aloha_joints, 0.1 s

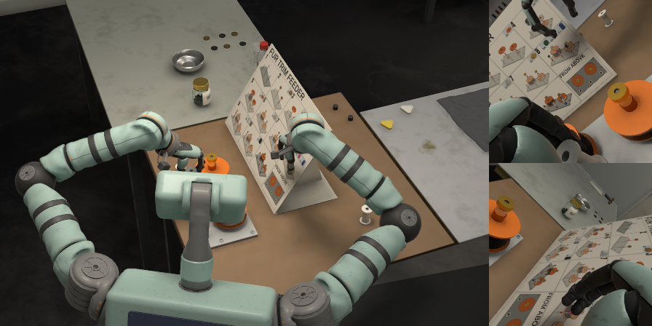R joints 109 66 -44 105 113 -107 74, 614 -131 168, 0 1 -100, 92 40 0, 41, tips 13 12 104, 17 66 106, 3 66 105. L joints 111 73 -55 113 120 -83 43, 565 104 135, 0 0 -100, -63 78 0, 12, tips 13 -26 104, 18 -50 106, 4 -50 105. Torso joints 42. Base. Camera -739 -252 1428, 72 12 -68, 17 -99 0
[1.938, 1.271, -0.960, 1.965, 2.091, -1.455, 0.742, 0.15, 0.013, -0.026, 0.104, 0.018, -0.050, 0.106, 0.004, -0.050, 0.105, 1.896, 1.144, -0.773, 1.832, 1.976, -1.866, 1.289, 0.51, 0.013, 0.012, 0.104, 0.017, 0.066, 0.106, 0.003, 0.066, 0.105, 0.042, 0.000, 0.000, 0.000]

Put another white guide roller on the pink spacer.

[1.921, 1.270, -0.961, 1.971, 2.072, -1.441, 0.737, 0.00, 0.014, -0.039, 0.101, 0.017, -0.041, 0.102, 0.004, -0.047, 0.103, 1.895, 1.144, -0.773, 1.832, 1.976, -1.866, 1.288, 0.51, 0.013, 0.012, 0.104, 0.017, 0.066, 0.106, 0.003, 0.065, 0.105, 0.042, 0.000, 0.000, 0.000]
